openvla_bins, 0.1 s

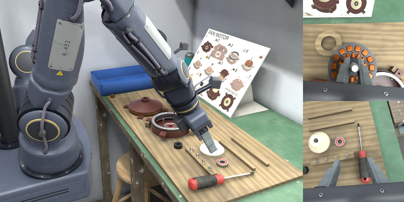R 144 106 827, 45 75 49, 30 39 -87, 54. L 117 -41 1192, 48 73 48, 28 39 -88, 14. Base. Camera 568, 0 -91 -41

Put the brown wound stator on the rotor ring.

128 128 128 128 128 128 125 121 133 111 128 132 131 1 128 128 128
